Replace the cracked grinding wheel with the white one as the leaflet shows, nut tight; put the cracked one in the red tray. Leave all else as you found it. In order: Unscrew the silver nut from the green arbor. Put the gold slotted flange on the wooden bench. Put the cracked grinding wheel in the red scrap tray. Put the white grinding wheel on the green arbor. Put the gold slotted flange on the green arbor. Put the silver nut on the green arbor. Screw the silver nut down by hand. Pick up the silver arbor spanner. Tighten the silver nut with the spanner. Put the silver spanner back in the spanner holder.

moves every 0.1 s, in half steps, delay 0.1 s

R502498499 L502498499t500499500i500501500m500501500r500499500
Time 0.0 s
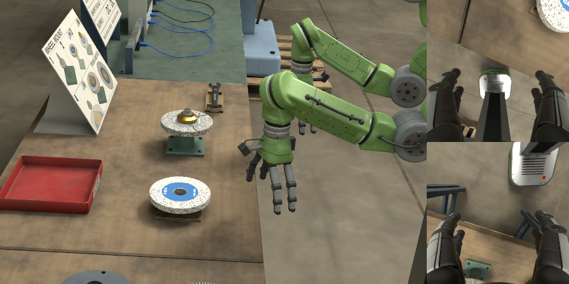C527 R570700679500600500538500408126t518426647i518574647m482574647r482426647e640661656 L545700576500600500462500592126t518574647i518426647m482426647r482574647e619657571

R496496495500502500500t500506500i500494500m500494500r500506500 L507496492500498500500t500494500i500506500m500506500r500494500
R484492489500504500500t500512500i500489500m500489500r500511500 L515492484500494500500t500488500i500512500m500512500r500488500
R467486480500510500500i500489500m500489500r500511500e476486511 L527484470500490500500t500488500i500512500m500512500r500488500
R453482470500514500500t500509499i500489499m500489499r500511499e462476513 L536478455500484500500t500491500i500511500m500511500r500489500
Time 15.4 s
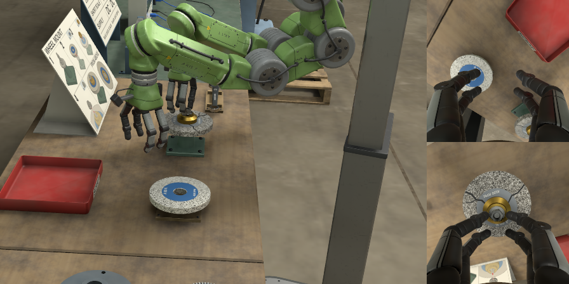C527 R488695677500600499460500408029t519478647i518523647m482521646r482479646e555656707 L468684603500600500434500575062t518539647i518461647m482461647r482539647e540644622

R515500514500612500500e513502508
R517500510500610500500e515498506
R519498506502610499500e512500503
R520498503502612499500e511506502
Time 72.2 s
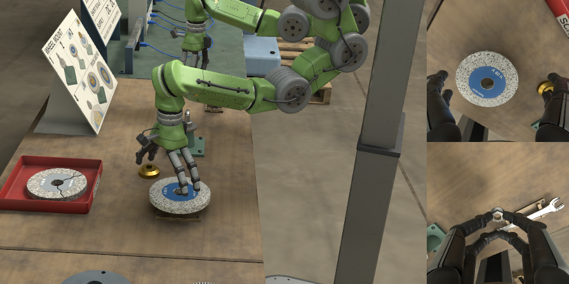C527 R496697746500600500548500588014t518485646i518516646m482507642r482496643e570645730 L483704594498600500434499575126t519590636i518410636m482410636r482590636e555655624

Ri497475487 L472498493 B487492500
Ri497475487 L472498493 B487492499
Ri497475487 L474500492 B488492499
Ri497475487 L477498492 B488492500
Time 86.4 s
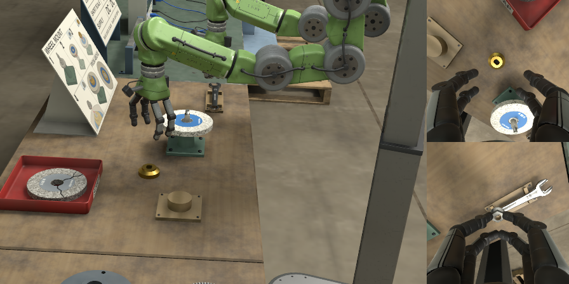C527 R511697750500600500548500588014t518485646i518516646m482507642r482496643e586645734 L470695636500600500433500574078t518552647i518458647m482458647r482542646e546646635

L499576496t500490500
L504566502t500498500i500506500m500507500r500493500
L505552504t500487499i500524496m500524496r500476496
L502536503t500497500i500501500m500500499r500500501
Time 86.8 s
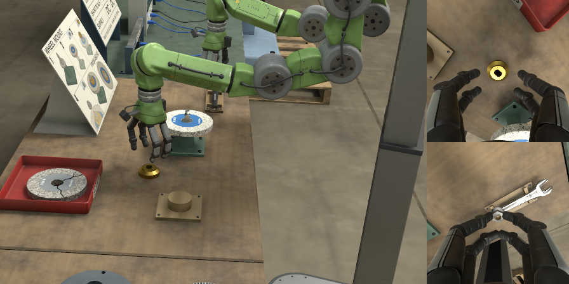C527 R511697750500600500548500588014t518485646i518516646m482507642r482496643e586645734 L469710635500600500433500574064t518543647i518462647m482463647r482537646e546651634

L503524500i500495500m500495500r500505500
L503512500
Rt501514494i499475487 Lr500506500
Ri499475487
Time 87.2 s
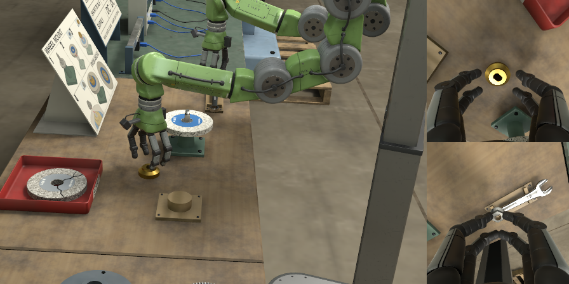C527 R511697750500600500548500588014t518485646i518516646m482507642r482496643e586645734 L469715635500600500433500574060t518539647i518463646m482463646r482537646e547654634

Ri499475487
Ri499475487
Ri499475487 L501504502
Ri499475487 L503512500
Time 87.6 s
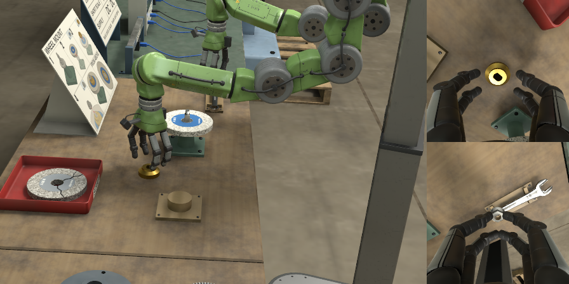C527 R511697750500600500548500588014t519485646i518516646m482507642r482496643e586645734 L469715635500600500433500574061t518539647i518461646m482462646r482539647e547654634

Ri499475487 L503522500500502500500
Ri499475487 L503528500
Ri499475487 L502526499
Ri499475487 L502520499
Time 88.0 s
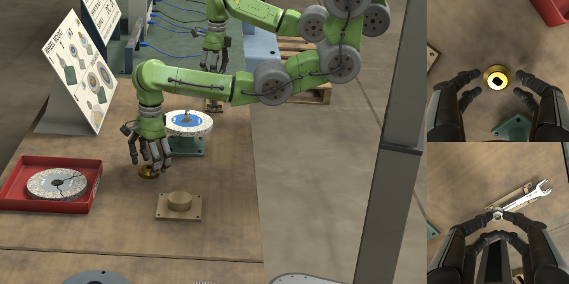C527 R511697750500600500548500588014t519485646i518516646m482507642r482496643e586645734 L469720635500600500434500575061t518539647i518461646m482462646r482539647e547655634

Ri499475487 L503512500
Ri499475487 L503508500
Ri499475487
Ri499475487
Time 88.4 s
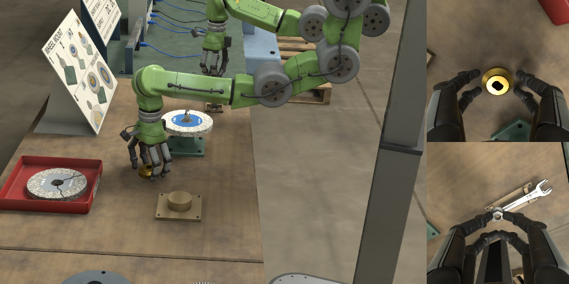C527 R511697750500600500548500588014t519485646i518516646m482507642r482496643e586645734 L469723635500600500434500575061t518539647i518461646m482462646r482539647e547657634

Ri499475487
Ri499475487
Ri499475487 Lt500497500i500503500m500503500r500497500
Ri499475487 Lt500492500i500508500m500508500r500492500
Lt500488500i500512500m500512500r500488500
Lt500495500i500504500m500504500r500496500
Lt500495499i500508499m500508499r500492499
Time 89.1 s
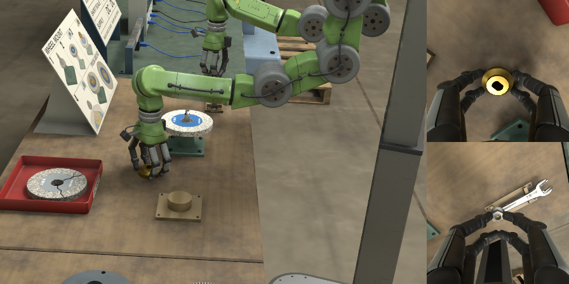C527 R511697750500600500548500588014t519485646i518516646m482507642r482496643e586645734 L469723635500600500434500575045t518530647i518469646m482469646r482531647e547657634

Lt500490497i500516496m500517496r500484496
Lt500483495i500525492m500526492r500475492
Lt500483495
L501496502
L501484502
L503470500
L502448499
